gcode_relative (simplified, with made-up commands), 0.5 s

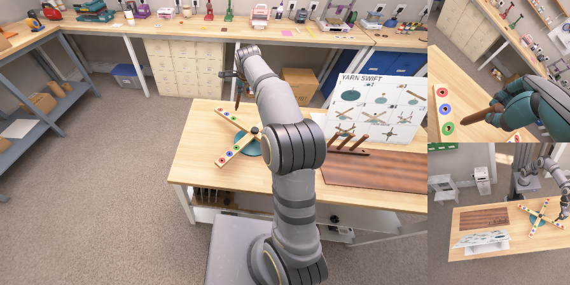R 618 144 231, 3 -1 -100, 100 -6 3, 8, tips 13 29 105, 20 50 105, 5 49 106. Base. Head 8 52. Camera 14 170 643, 61 8 -79, 14 -99 0

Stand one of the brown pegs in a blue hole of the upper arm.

G91 G1 X12.5 Y23.4 Z-16.3 A-0.3 B0.0 C4.0 S0.0
